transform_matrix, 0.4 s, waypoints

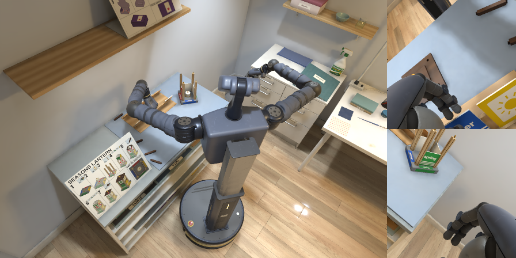R 561 -350 244, 0 0 -100, 71 71 0, 24, tips 15 27 125, 23 67 125, 6 66 125, -10 40 66, -22 39 60. L 541 385 96, 19 15 -97, 77 59 25, 14, tips 15 -33 125, 24 -62 126, 7 -61 126, -10 -41 66, -22 -39 59. Base. Camera -629 374 1415, 59 -16 -79, -21 -98 4
right matrix: -0.705 0.709 -0.003 0.561 0.709 0.705 -0.003 -0.350 0.000 -0.004 -1.000 0.244; gripper: 0.024; thumb: 0.015 0.027 0.125; index: 0.023 0.067 0.125; middle: 0.006 0.066 0.125; ring: -0.010 0.040 0.066; little: -0.022 0.039 0.060
left matrix: -0.613 0.766 0.193 0.541 0.790 0.594 0.153 0.385 0.003 0.246 -0.969 0.096; gripper: 0.014; thumb: 0.015 -0.033 0.125; index: 0.024 -0.062 0.126; middle: 0.007 -0.061 0.126; ring: -0.010 -0.041 0.066; little: -0.022 -0.039 0.059
base: 0.000 0.000 0.000

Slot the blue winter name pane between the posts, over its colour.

right matrix: -0.705 0.709 -0.003 0.561 0.709 0.705 -0.003 -0.351 0.001 -0.004 -1.000 0.244; index: 0.024 0.068 0.125; ring: -0.010 0.040 0.065; little: -0.021 0.039 0.059
left matrix: -0.614 0.765 0.194 0.555 0.790 0.594 0.154 0.396 0.003 0.247 -0.969 0.095; gripper: 0.000; thumb: 0.015 -0.042 0.125; index: 0.024 -0.052 0.126; middle: 0.007 -0.051 0.126; little: -0.021 -0.039 0.059
